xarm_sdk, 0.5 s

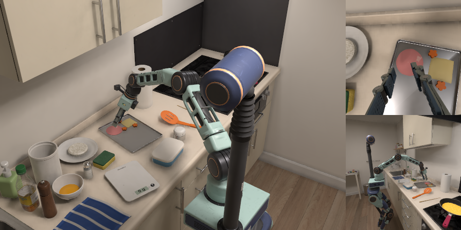R 749 -151 87, 41 15 -90, 34 -94 0, 40. Base. Camera -474 977 1194, 51 -66 -55, -79 -61 0
arm.set_servo_cartesian([749.2, -150.8, 87.1, -179.8, -26.2, 20.0])
arm.set_gripper_position(248)
base.move(0.0, 0.0, 0.0)

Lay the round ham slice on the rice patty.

arm.set_servo_cartesian([764.4, -145.9, 58.3, -180.2, -26.5, 17.6])
base.move(-0.1, -0.1, 0.0)
